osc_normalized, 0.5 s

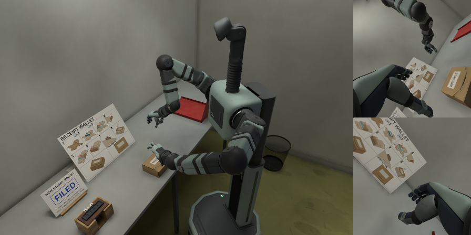R 404 -304 191, 14 -16 -98, 62 -75 21, 42, tips 12 12 105, 18 66 106, 4 67 106, -11 66 102. L 457 39 247, 14 -50 -85, -23 82 -52, 81, tips 13 10 103, 18 -89 104, 3 -89 105, -10 -90 103. Base. Camera 619 921 1061, -24 -80 -56, -95 31 -3

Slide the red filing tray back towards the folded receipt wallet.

[-0.285, -0.424, -0.148, -0.005, 0.004, -0.544, 0.10, 0.001, 0.007, -0.001, 0.000, -0.012, -0.001, 0.000, -0.016, -0.006, 0.000, -0.011, 0.000, -0.001, -0.001, 0.002, 0.000, 0.000, 0.000, -1.00, 0.000, 0.000, 0.000, 0.000, 0.000, 0.000, 0.000, 0.000, 0.000, 0.000, 0.000, 0.000, 0.000, 0.000, 0.000]
